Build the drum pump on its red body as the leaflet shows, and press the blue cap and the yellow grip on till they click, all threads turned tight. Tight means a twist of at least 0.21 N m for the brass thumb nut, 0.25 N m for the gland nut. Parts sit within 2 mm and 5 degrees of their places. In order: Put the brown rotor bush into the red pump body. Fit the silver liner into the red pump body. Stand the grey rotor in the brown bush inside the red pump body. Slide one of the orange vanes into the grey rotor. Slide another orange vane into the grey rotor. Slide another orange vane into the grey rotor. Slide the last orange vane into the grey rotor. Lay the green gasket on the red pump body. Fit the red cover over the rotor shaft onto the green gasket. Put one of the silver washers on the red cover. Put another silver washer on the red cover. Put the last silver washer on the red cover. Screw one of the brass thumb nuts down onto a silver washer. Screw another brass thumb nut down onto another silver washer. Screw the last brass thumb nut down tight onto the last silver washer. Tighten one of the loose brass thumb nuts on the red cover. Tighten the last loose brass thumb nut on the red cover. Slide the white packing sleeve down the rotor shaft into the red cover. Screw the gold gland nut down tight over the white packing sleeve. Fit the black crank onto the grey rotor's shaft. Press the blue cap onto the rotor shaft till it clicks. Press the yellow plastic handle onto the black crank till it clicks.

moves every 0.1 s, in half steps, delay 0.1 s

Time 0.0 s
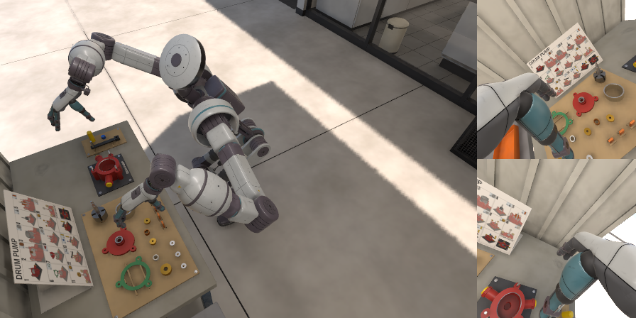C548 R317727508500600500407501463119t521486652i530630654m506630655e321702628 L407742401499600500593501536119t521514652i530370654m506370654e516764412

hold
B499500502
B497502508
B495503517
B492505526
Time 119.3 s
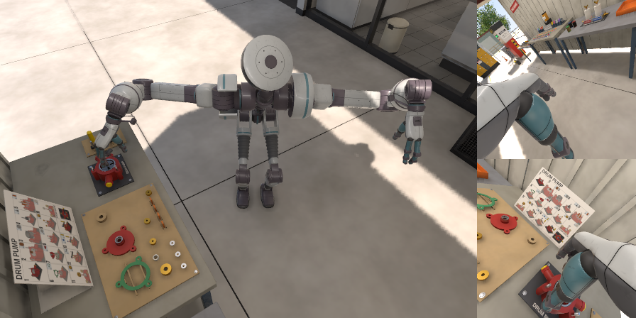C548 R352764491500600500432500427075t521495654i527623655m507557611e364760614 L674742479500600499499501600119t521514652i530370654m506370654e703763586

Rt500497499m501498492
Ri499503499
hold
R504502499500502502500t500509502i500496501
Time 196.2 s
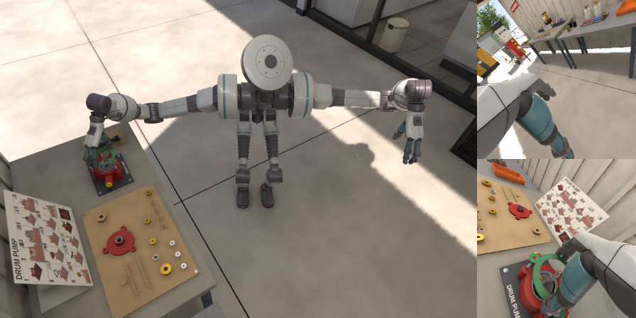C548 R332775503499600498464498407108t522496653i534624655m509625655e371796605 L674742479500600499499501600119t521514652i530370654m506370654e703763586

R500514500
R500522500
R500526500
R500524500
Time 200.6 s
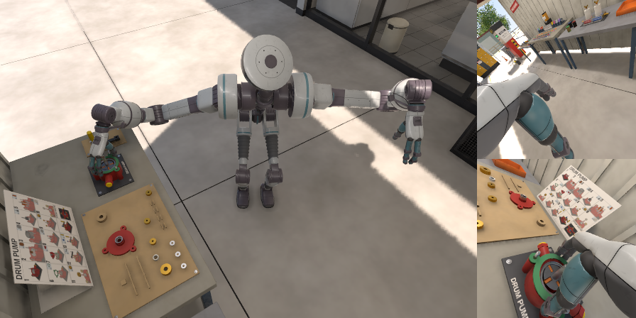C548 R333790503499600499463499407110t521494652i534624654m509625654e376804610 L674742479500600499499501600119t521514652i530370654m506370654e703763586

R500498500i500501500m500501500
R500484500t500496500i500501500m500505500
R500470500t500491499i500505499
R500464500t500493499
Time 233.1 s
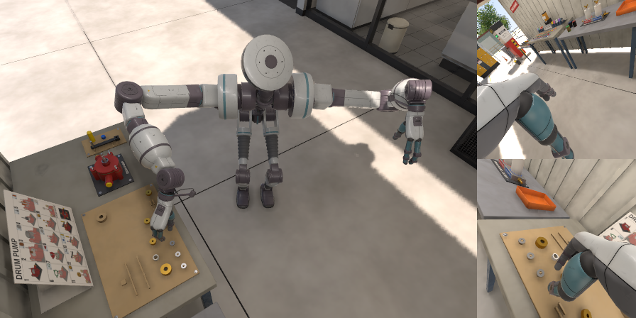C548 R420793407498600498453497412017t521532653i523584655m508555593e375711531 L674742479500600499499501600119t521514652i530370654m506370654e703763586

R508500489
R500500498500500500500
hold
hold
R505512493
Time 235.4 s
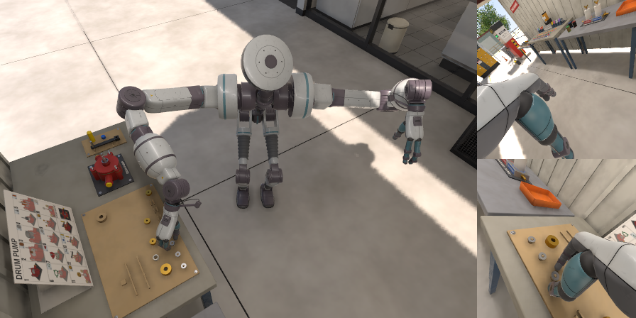C548 R423803403498600498453497412017t521532653i523584655m508555593e380711521 L674742479500600499499501600119t521514652i530370654m506370654e703763586

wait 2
Rt500503500i500497500
Rt500505500i500495500
Rt500505500i501495500
Rt500504500i501494500
Rt500504500i501495500
Rt500504500i500495500
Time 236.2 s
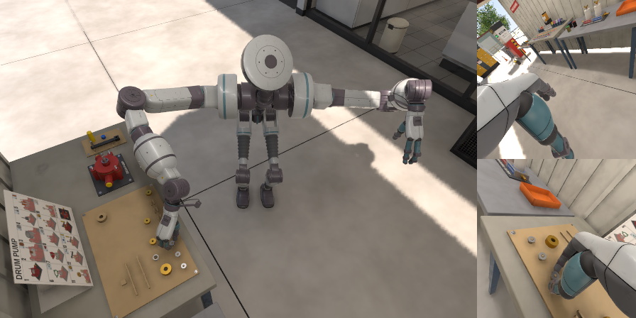C548 R423803403498600498453497412010t521536653i523579655m508555593e380711521 L674742479500600499499501600119t521514652i530370654m506370654e703763586

Rt500499500i500499500
Rt500503499i500496499m500500499
Rt501505498i501494498m500499496
hold
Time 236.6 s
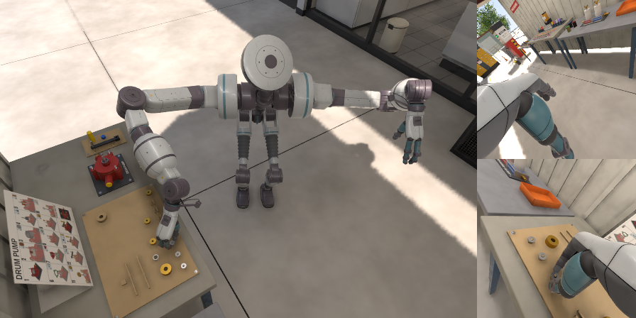C548 R423803403498600498453497412008t521537653i524576655m508555593e380711521 L674742479500600499499501600119t521514652i530370654m506370654e703763586

Rt501507499i501494499m500500496
Rm500500496
Rt501506499m500500496
Ri501494498m500500496
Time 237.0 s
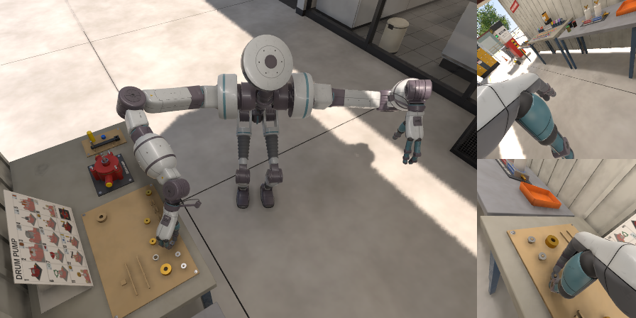C548 R423803403498600498453497412006t521538653i524575655m508554588e380711521 L674742479500600499499501600119t521514652i530370654m506370654e703763586

hold
R500496500m500500496
R500484500
R497470504
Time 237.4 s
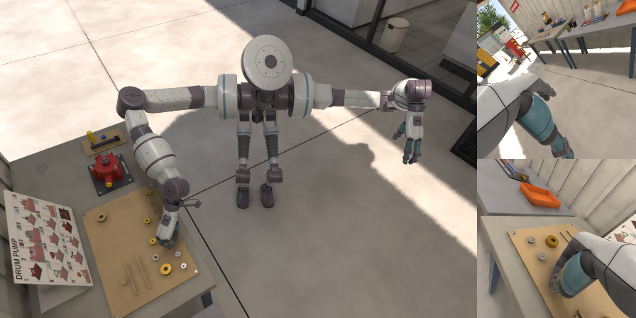C548 R423803403498600498453497412006t521538653i524575655m508554584e380711522 L674742479500600499499501600119t521514652i530370654m506370654e703763586

R489454514m500501498
R475450528
R455462553
R440480571
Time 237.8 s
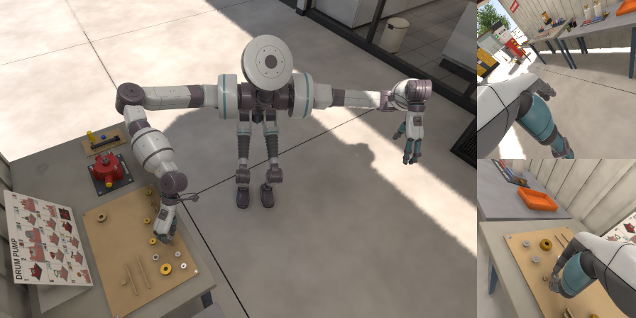C548 R421794406498600497453497412006t521538653i524575655m508555581e377710527 L674742479500600499499501600119t521514652i530370654m506370654e703763586

R432486578
R432488580
R432488580
R432488578
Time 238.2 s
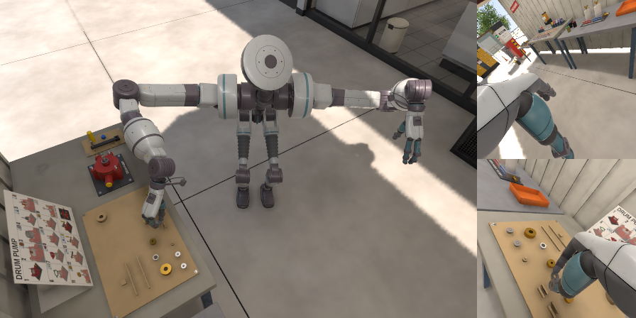C548 R407790423499600497453497412006t521538653i524575655m509555580e365721549 L674742479500600499499501600119t521514652i530370654m506370654e703763586

R432488578
R432490580
R432490580e493636580
R432488578e505626570
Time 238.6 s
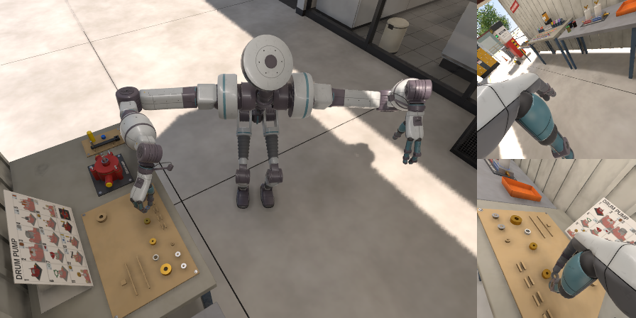C548 R393787440499600497453497412006t521538653i524575655m509555580e358748570 L674742479500600499499501600119t521514652i530370654m506370654e703763586

R430488580e514618561
R432488580e519604556
R432488580e522586552
R432488580
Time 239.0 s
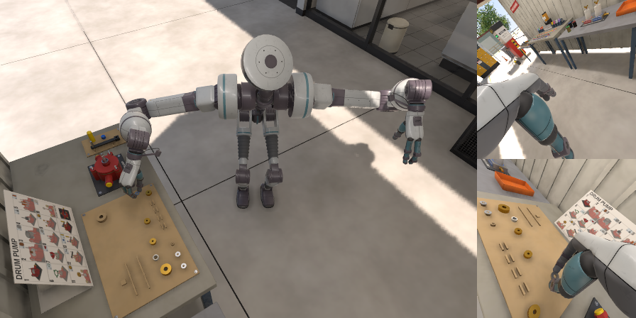C548 R378785457499600497453496412006t521538653i524575655m509555580e361775584 L674742479500600499499501600119t521514652i530370654m506370654e703763586

R432486580
R432488580
R430486578
R432486578
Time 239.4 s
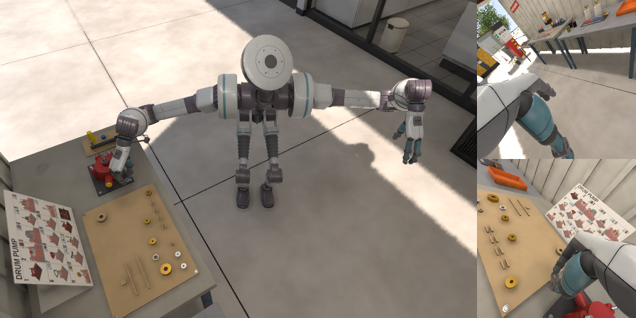C548 R364782475499600497453496412006t521538653i524575655m509555580e367791595 L674742479500600499499501600119t521514652i530370654m506370654e703763586

R435488574
R443490566
R458492548
R473494530e504502515
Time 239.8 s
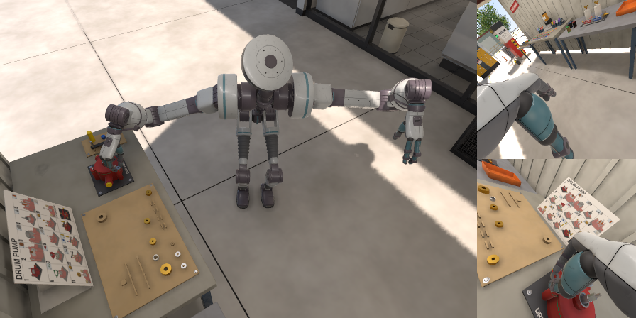C548 R351780491499600497453497412006t521538653i524575655m509555580e372799601 L674742479500600499499501600119t521514652i530370654m506370654e703763586

Re498494510
R497498504
hold
hold
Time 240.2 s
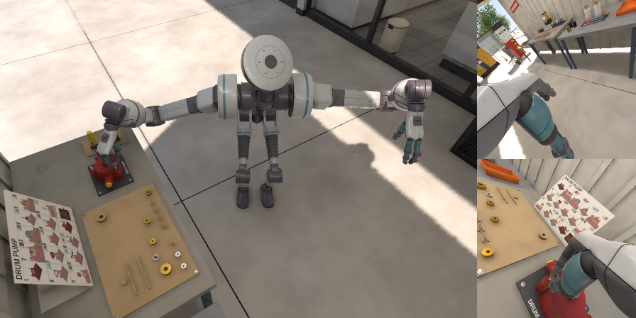C548 R347779495499600497453497412006t521538653i524575655m509555580e372800603 L674742479500600499499501600119t521514652i530370654m506370654e703763586

hold
R496500497
hold
R496502497
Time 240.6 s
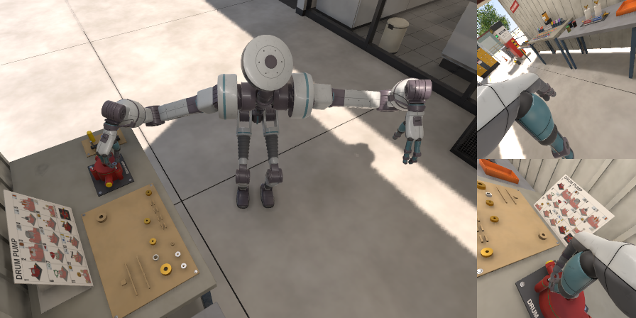C548 R347779494498600498453497412006t521538653i524575655m508555580e372799603 L674742479500600499499501600119t521514652i530370654m506370654e703763586

R498506500
R500510500
R500510500
R500510500
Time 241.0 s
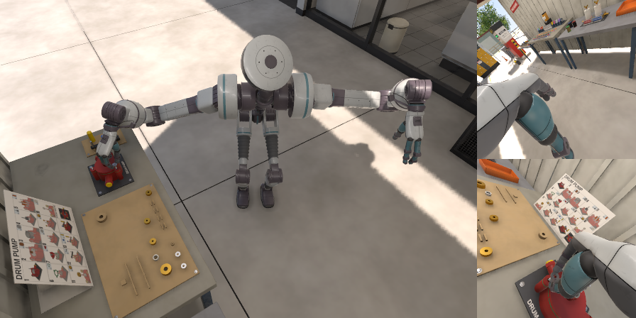C548 R346780494498600498453497412006t521538653i524575655m509555580e372800603 L674742479500600499499501600119t521514652i530370654m506370654e703763586

R500510500
R500512500
R500512500
R500510500
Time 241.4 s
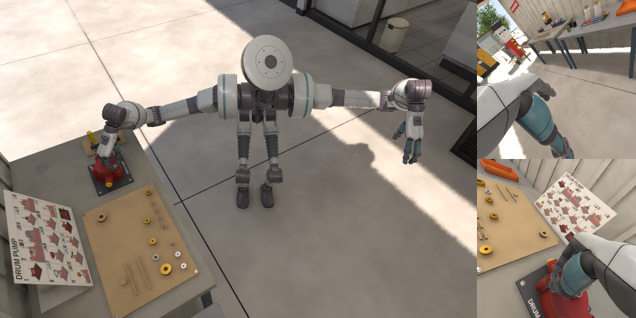C548 R346783494498600498453497412006t521538653i524575655m509555580e373801604 L674742479500600499499501600119t521514652i530370654m506370654e703763586

R500510500
R500510500
R500508500t502507499i500495499
R500504500
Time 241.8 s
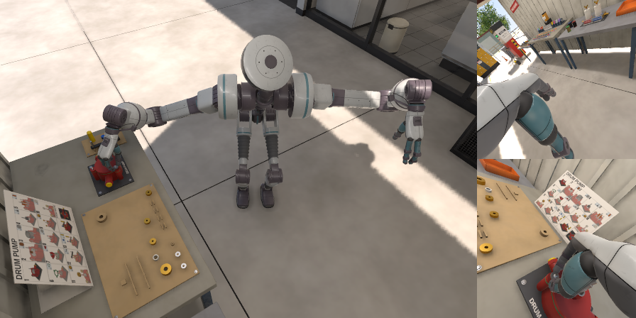C548 R346785494498600498453497412006t521538653i524575655m509555580e374802605 L674742479500600499499501600119t521514652i530370654m506370654e703763586

R500502500
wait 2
Rt501503499i501496499
Rt500501500i500499500
Rt500499500i500501500
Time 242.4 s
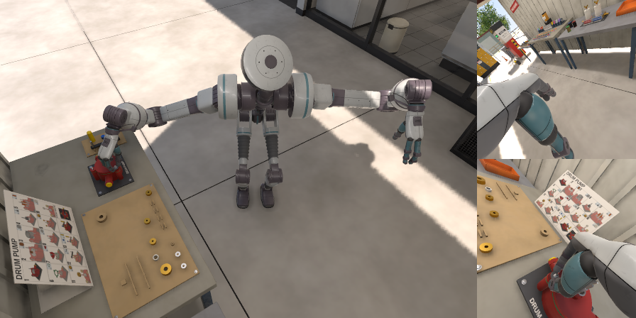C548 R346785494498600498453497412006t522539654i524576655m509555580e374803605 L674742479500600499499501600119t521514652i530370654m506370654e703763586

hold
Rt500499500i500501500
R500498500t500499500i500501500
R500488500t500496500i499504500
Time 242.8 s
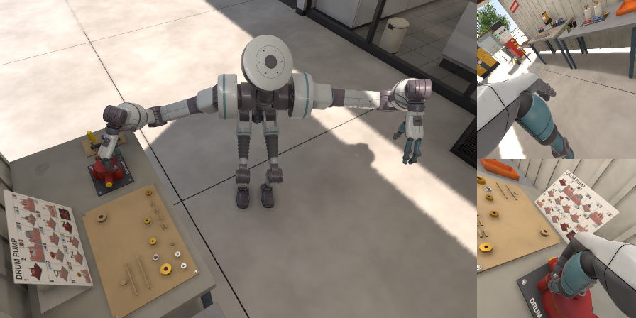C548 R346785494498600498453497412009t522537654i524577656m509555580e374803605 L674742479500600499499501600119t521514652i530370654m506370654e703763586

R500478500t500495500i499506500m500500502
R500474500t500497499i499505499m500501505
R500478500i500502499m500500506
R500486500
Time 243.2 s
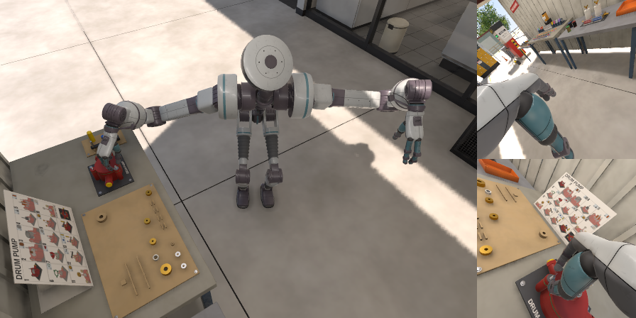C548 R346781494498600498453497412015t522533654i523582655m509555582e373801603 L674742479500600499499501600119t521514652i530370654m506370654e703763586

Rm500500503
R500500500m500498505
Rm500498505
R503500496t500498500i500502500m500499504
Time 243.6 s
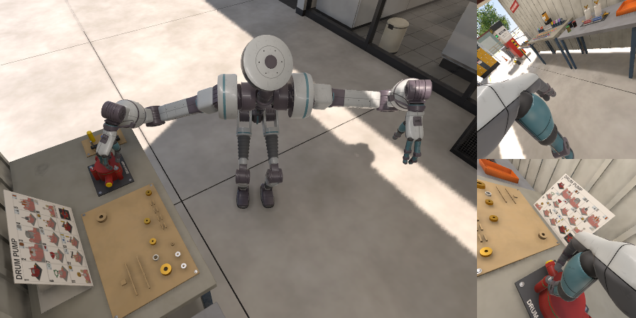C548 R346780494498600498453497412015t522534653i523583655m509555588e372800603 L674742479500600499499501600119t521514652i530370654m506370654e703763586

R515502480500502500500m500501503
R533506461500506500500
R553508438500508500500
R566510422500510500500
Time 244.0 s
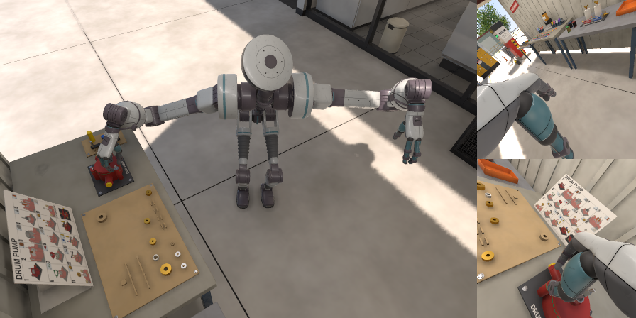C548 R350780490499600498451497413017t522532653i523585655m509554592e371798601 L674742479500600499499501600119t521514652i530370654m506370654e703763586

R571512416500510500500
R571512416500510500500
R571510414498510500500
R571510414498510500500
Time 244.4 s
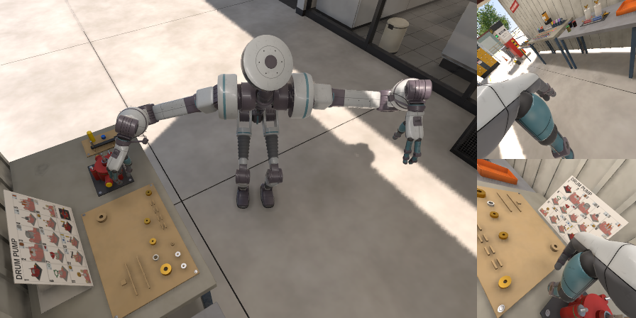C548 R365783472498600499445498417018t522532653i523585655m509554593e365787592 L674742479500600499499501600119t521514652i530370654m506370654e703763586

R571510414498510500500
R571510416498510500500
R568510420498510500500
R563510423498510500500
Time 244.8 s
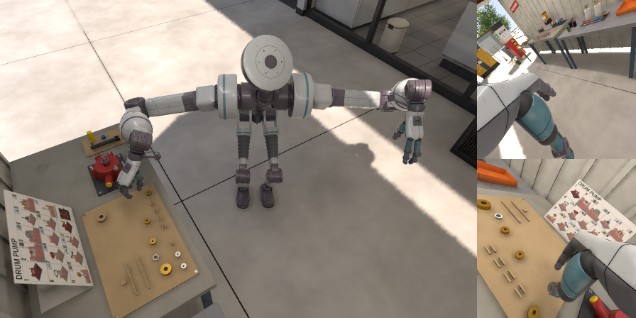C548 R380785453498600499438498421018t522532653i523585655m509554593e359765579 L674742479500600499499501600119t521514652i530370654m506370654e703763586

R561508425498508500500
R561508427498508498500
R561508427498510498500
R566508422498510500500
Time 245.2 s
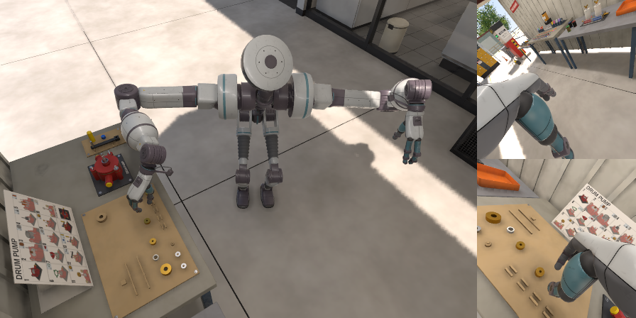C548 R393787437498600499433498426018t522532653i523585655m509554593e360733561 L674742479500600499499501600119t521514652i530370654m506370654e703763586

R571510414498510500500
R573510413498510500500
R573510413498510500500
R573510415498510498500e571460390
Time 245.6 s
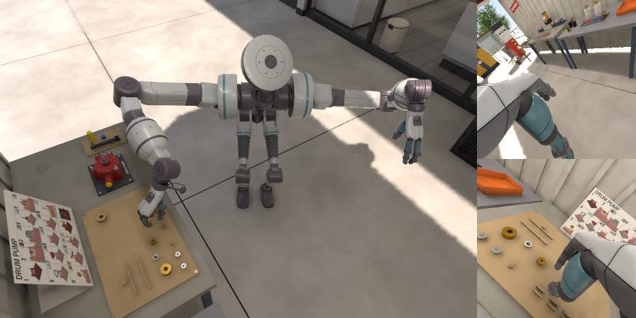C548 R408790419497600499427498432018t522532653i523585655m509554593e373709536 L674742479500600499499501600119t521514652i530370654m506370654e703763586

R571510416498510498500
R566510420498508500500
R558510431498508500500
R543506450498506500500
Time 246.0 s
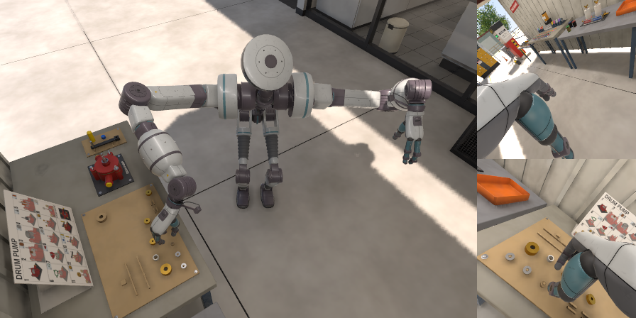C548 R423792401498600499422498437018t522532653i523585655m509554593e390701513 L674742479500600499499501600119t521514652i530370654m506370654e703763586

R527502470
R510500487
hold
hold
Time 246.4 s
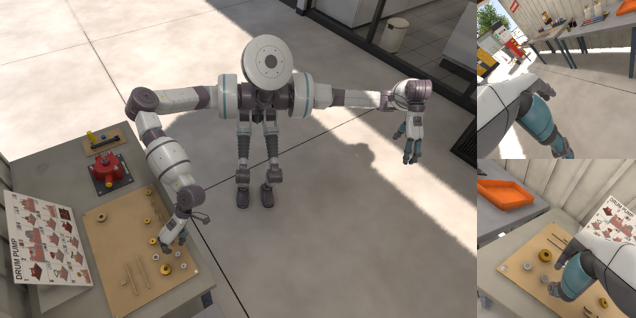C548 R430793393498600499420498440018t522532653i523585655m509554593e397700504 L674742479500600499499501600119t521514652i530370654m506370654e703763586

hold
R503510492
R506524487500502500500
R506534487
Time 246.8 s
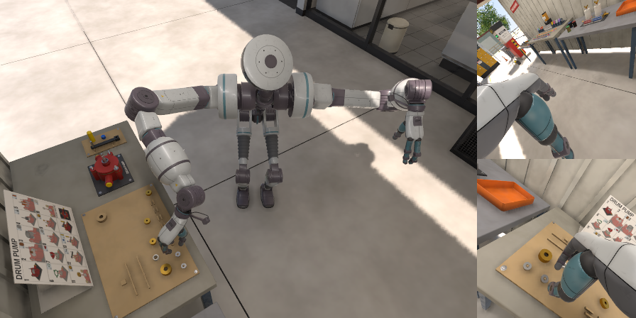C548 R430794393498600499420498440018t522532653i523585655m509554593e397701504 L674742479500600499499501600119t521514652i530370654m506370654e703763586

R504534490
R501530496
R500522500
R500514502
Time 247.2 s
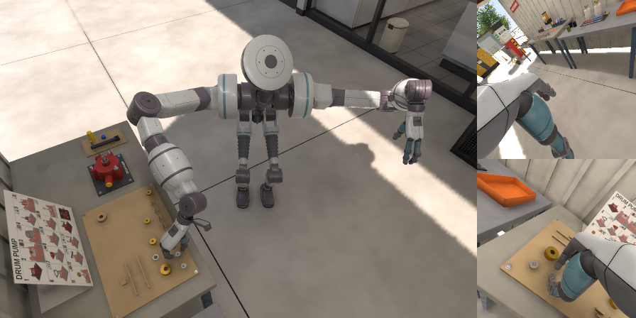C548 R431801390498600499420498440018t522532653i523585655m509554593e399703500 L674742479500600499499501600119t521514652i530370654m506370654e703763586

hold
hold
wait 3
R502502500
R502504498
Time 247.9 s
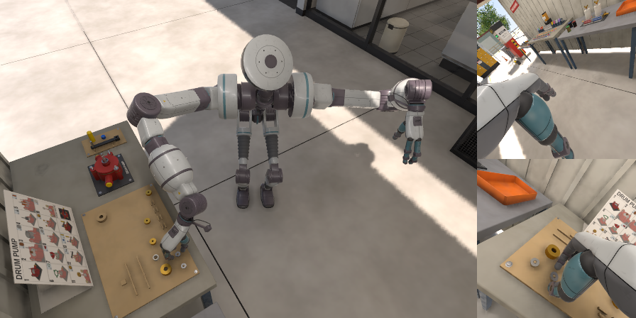C548 R431803391498600499420498440018t522532653i523585655m509554593e399704500 L674742479500600499499501600119t521514652i530370654m506370654e703763586

R502506498
R500506500
R500506500
R500500500t500500501
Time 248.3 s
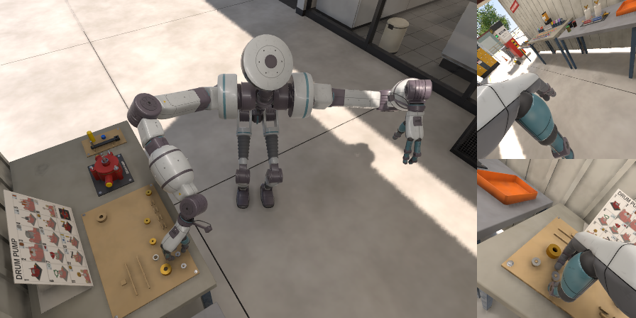C548 R431803391498600499420498440017t522532653i523585655m509554593e400704500 L674742479500600499499501600119t521514652i530370654m506370654e703763586

hold
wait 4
R498502500t500504500i500498500
Rt500506500i500496500
hold
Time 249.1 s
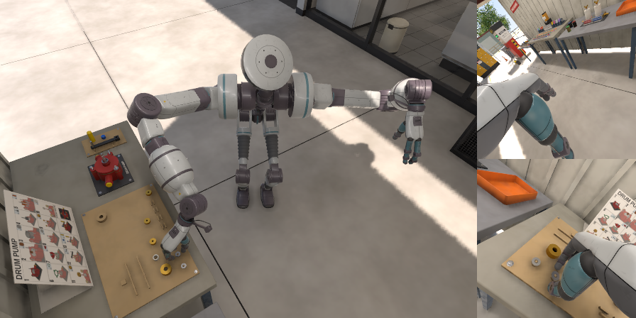C548 R431803391498600499420498440017t522532654i523584655m509554593e400704500 L674742479500600499499501600119t521514652i530370654m506370654e703763586

Rt500506499i500496500
Rt500506499i500496500
Ri501496500
Rt500504500i501496500
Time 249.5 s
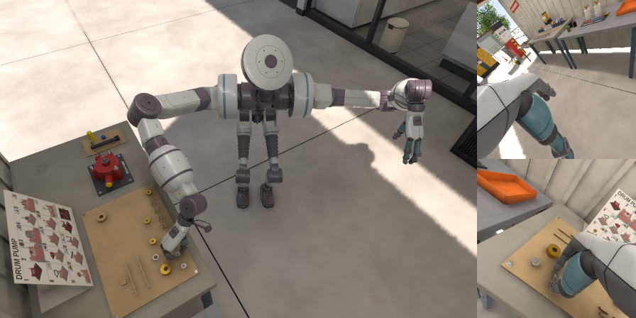C548 R431803391498600499420498440008t522538653i523580655m509554593e400704500 L674742479500600499499501600119t521514652i530370654m506370654e703763586

Rt500499500i500499500
Rt500503499i500496499m500500498
Rt500505498i500495498m500499496
Rt500506499i500494499
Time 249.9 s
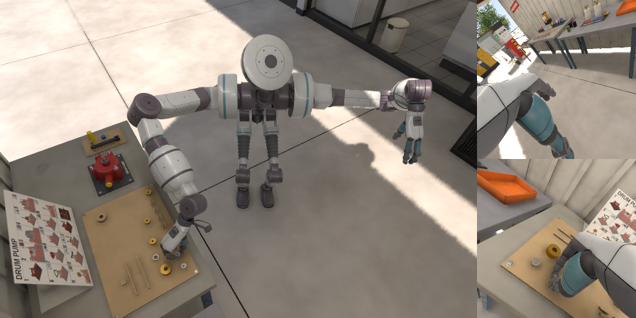C548 R431803391498600499420498440007t522539653i524578655m509554593e400704500 L674742479500600499499501600119t521514652i530370654m506370654e703763586

Rt500506499m500500496
Rm500500496
Rm500500496
Ri501495498m500500496
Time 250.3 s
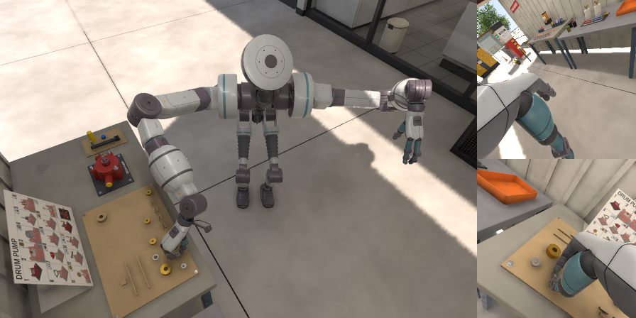C548 R431803391498600499420498440005t522540653i523577655m509554587e400704500 L674742479500600499499501600119t521514652i530370654m506370654e703763586

R500496500
R500484500m500500497
R497466504m500501497
R489450516
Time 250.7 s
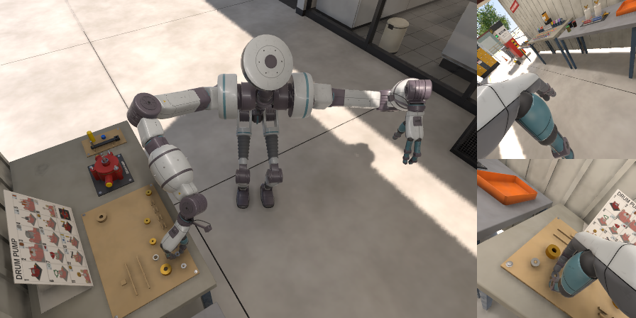C548 R431802391498600499420498440005t522540653i524577654m509554583e400704500 L674742479500600499499501600119t521514652i530370654m506370654e703763586

R474446534500504500500
R452456559500508500500
R439470577500508500500
R434476582502508500500
